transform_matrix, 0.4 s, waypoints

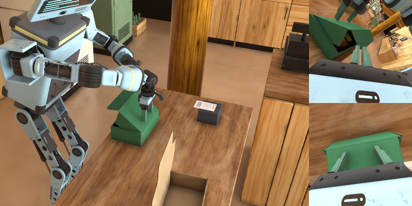R 559 -17 113, 0 0 -100, 0 -100 0, 80. L 389 117 173, 34 -91 -24, -70 -41 58, 8. Base. Camera 1059 -1475 1148, -26 81 -53, 95 32 4
right matrix: 1.000 -0.005 -0.001 0.559 -0.005 -1.000 0.005 -0.017 -0.001 -0.005 -1.000 0.113; gripper: 0.080
left matrix: 0.631 -0.699 0.336 0.389 0.028 -0.412 -0.911 0.117 0.775 0.584 -0.240 0.173; gripper: 0.008
base: 0.000 0.000 0.000

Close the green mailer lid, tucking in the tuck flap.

right matrix: 1.000 0.005 0.003 0.559 0.005 -1.000 0.000 -0.018 0.003 0.000 -1.000 0.110
left matrix: 0.609 -0.647 0.459 0.378 0.038 -0.554 -0.832 0.103 0.792 0.524 -0.313 0.188; gripper: 0.000
